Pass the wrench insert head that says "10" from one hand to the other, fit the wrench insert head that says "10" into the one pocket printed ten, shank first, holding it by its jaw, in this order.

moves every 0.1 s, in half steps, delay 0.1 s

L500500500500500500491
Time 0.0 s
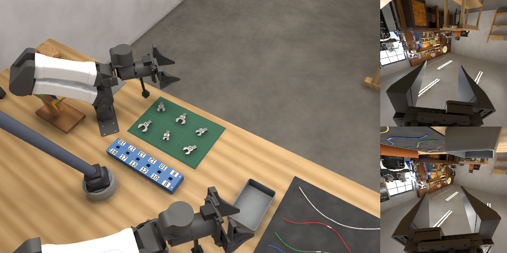C552 R527697322593517533464519591075 L481697464596512526474492596075

L502496489497498505500
L507488474495496513483
L513484454489494525500
L520482435484492534474
L521486420481490538500
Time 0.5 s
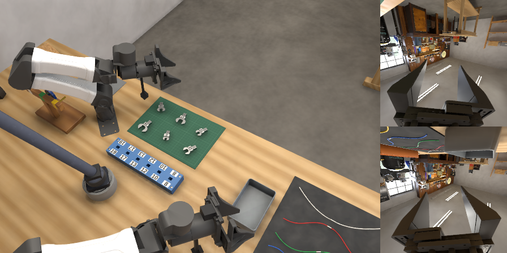C552 R527697322593517533464519591075 L483696458592526528473494596051

L521494412480488543489
L519504413480488545500
L519510411478488545500
L519512411478488545500
L519512411478488545500
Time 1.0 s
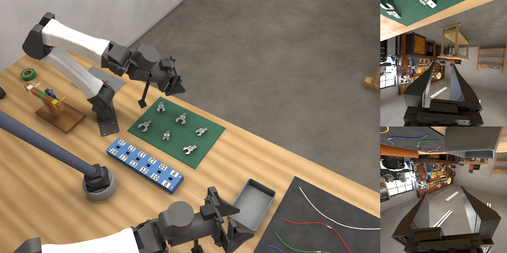C552 R527697322593517533464519591075 L487696439576558529466499594040

L518514409478488545500
L518518407478488545500
L520522406478488545500
L520526408478490545500
L521536420478490545500
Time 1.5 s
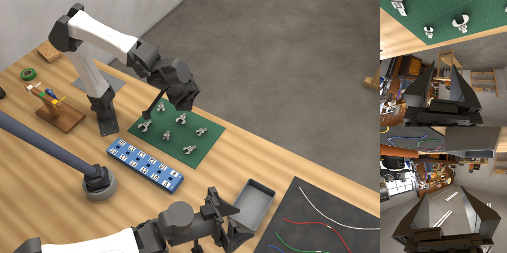C552 R527697322593517533464519591075 L491699420550583523458500591040

L520550437480490543500
L518556458484492532500
L516552478492496520500
L511538496496498509500
L508522500
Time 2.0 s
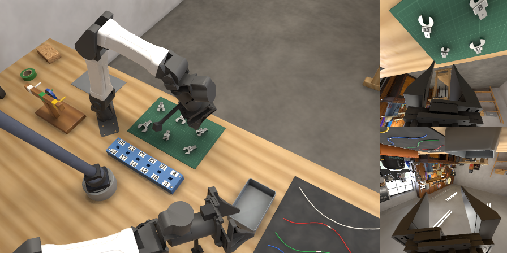C552 R527697322593517533464519591075 L494709412531594517454500589040

hold
hold
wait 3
L502524508499496504500
L507542515497490507500
L510554520495488507500
